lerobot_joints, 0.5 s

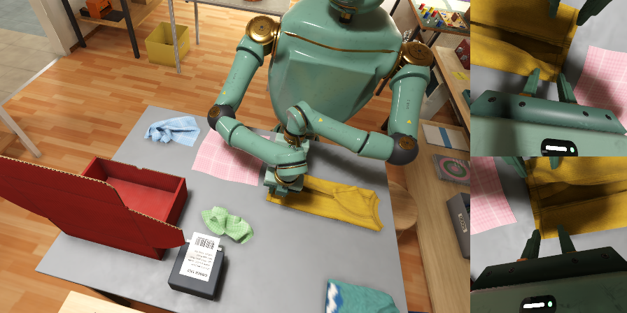R joints 69 17 -63 88 119 -139 -64, 487 -72 44, -17 0 -99, 0 100 0, 34. L joints 84 1 -95 108 96 -116 145, 381 -64 45, 24 -1 -97, -1 -100 1, 34. Torso joints 247. Base. Camera 959 -156 784, -61 -9 -79, -23 97 6
{"right_j1.pos": 69.3, "right_j2.pos": 16.6, "right_j3.pos": -62.8, "right_j4.pos": 88.2, "right_j5.pos": 119.2, "right_j6.pos": -138.5, "right_j7.pos": -64.5, "right_grip.pos": 31, "left_j1.pos": 83.6, "left_j2.pos": 1.4, "left_j3.pos": -94.7, "left_j4.pos": 108.3, "left_j5.pos": 96.4, "left_j6.pos": -116.3, "left_j7.pos": 145.0, "left_grip.pos": 31, "t1.pos": 247.5, "forward.pos": 0.0, "left.pos": 0.0, "turn_left.pos": 0.0}

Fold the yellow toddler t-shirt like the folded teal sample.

{"right_j1.pos": 65.9, "right_j2.pos": 16.1, "right_j3.pos": -61.9, "right_j4.pos": 87.4, "right_j5.pos": 114.5, "right_j6.pos": -136.9, "right_j7.pos": -67.2, "right_grip.pos": 31, "left_j1.pos": 80.7, "left_j2.pos": 2.1, "left_j3.pos": -95.7, "left_j4.pos": 106.5, "left_j5.pos": 92.0, "left_j6.pos": -114.3, "left_j7.pos": 142.1, "left_grip.pos": 31, "t1.pos": 247.4, "forward.pos": 0.0, "left.pos": -0.1, "turn_left.pos": 0.0}
